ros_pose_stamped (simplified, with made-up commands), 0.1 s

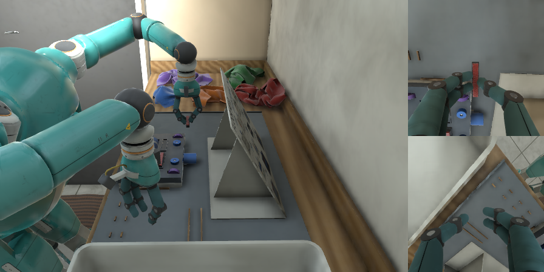R 379 -281 133, 0 0 -100, -73 69 0, 25, tips 0 -22 145, 12 20 146, -12 20 147. L 454 257 84, 1 0 -100, 100 -2 1, 6, tips 0 11 145, 12 -13 146, -12 -12 147. Base. Camera 490 -807 606, 2 87 -49, 100 -2 0
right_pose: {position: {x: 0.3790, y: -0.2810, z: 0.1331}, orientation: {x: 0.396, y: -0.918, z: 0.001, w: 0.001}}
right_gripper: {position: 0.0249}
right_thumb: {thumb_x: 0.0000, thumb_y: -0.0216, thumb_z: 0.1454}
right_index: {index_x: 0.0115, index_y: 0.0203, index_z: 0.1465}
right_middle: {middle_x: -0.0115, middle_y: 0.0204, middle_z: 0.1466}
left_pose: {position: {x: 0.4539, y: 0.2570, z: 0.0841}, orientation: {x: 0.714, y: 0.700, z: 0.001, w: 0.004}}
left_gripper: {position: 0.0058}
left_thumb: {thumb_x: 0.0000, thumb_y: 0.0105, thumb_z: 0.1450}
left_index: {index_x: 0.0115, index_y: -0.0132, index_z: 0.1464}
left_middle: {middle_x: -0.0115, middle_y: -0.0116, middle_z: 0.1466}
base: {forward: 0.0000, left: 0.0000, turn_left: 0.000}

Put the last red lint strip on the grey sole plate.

right_pose: {position: {x: 0.3791, y: -0.2811, z: 0.1330}, orientation: {x: 0.397, y: -0.918, z: 0.003, w: 0.001}}
right_gripper: {position: 0.0251}
right_thumb: {thumb_x: 0.0000, thumb_y: -0.0217, thumb_z: 0.1453}
right_index: {index_x: 0.0115, index_y: 0.0204, index_z: 0.1464}
right_middle: {middle_x: -0.0115, middle_y: 0.0204, middle_z: 0.1465}
left_pose: {position: {x: 0.4197, y: 0.2067, z: 0.0851}, orientation: {x: 0.714, y: 0.700, z: -0.003, w: 0.003}}
left_gripper: {position: 0.0000}
left_thumb: {thumb_x: 0.0000, thumb_y: -0.0018, thumb_z: 0.1394}
left_index: {index_x: 0.0115, index_y: -0.0040, index_z: 0.1431}
left_middle: {middle_x: -0.0115, middle_y: -0.0008, middle_z: 0.1428}
base: {forward: -0.0001, left: 0.0001, turn_left: 0.000}
